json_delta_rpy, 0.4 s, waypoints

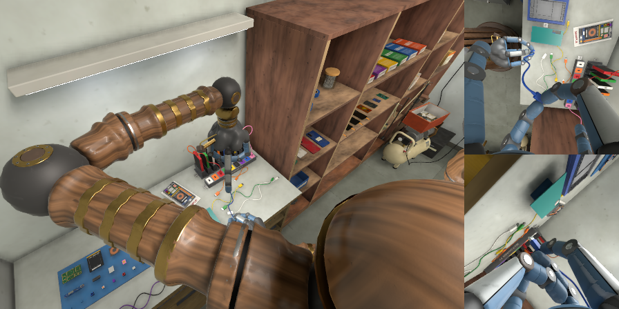R 508 122 96, 92 14 -36, 35 7 93, 0, tips 0 33 117, 10 0 176, 1 -8 151, -10 0 176. L 567 83 419, 0 0 -100, 62 79 0, 2, tips 0 12 163, 119 0 176, 0 -9 160, -117 0 177. Base. Camera 138 368 1020, 55 -38 -74, -59 -80 -3

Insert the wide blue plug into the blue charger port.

{"right": {"position": {"x": 7.2, "y": -9.5, "z": 2.3}, "rotation": {"roll": 0.2, "pitch": 0.5, "yaw": -0.5}, "thumb": {"thumb_x": 0.0, "thumb_y": 2.1, "thumb_z": 5.1}, "index": {"index_x": -16.6, "index_y": 0.1, "index_z": -10.4}, "middle": {"middle_x": -0.7, "middle_y": -12.5, "middle_z": -11.1}, "ring": {"ring_x": 17.6, "ring_y": -0.1, "ring_z": -11.5}}, "left": {"position": {"x": 3.0, "y": 0.5, "z": -2.7}, "rotation": {"roll": -1.4, "pitch": 1.6, "yaw": 3.0}, "grip": 0.00, "thumb": {"thumb_x": 0.0, "thumb_y": -14.1, "thumb_z": -12.6}, "index": {"index_x": 0.4, "index_y": 0.0, "index_z": -0.2}, "middle": {"middle_x": 0.0, "middle_y": 18.6, "middle_z": -15.4}, "ring": {"ring_x": 0.1, "ring_y": 0.0, "ring_z": 0.1}}}
